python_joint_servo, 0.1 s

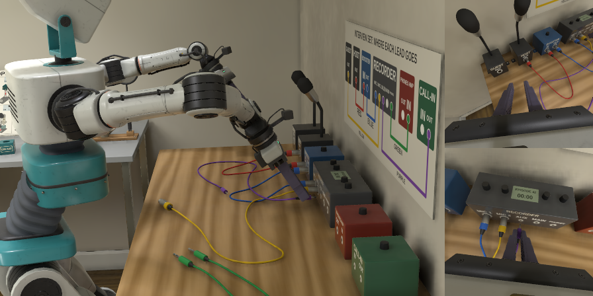R joints 108 49 -122 105 -118 65 89, 578 -317 42, 49 -22 -84, -41 -91 0, 10. L joints 86 41 -74 70 -86 63 -17, 684 189 154, 46 -45 -76, -70 -72 1, 29. Torso joints 283. Base. Camera -215 -1595 598, 39 88 -27, 91 -42 -4
right.servo_j([1.882, 0.860, -2.134, 1.824, -2.059, 1.128, 1.546])
right.gripper.move(0.010)
left.servo_j([1.498, 0.711, -1.292, 1.229, -1.500, 1.096, -0.301])
left.gripper.move(0.029)
torso.move(0.283)
base.move(0.000, 0.000, 0.000)

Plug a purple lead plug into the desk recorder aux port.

right.servo_j([1.880, 0.855, -2.122, 1.772, -2.009, 1.114, 1.486])
right.gripper.move(0.000)
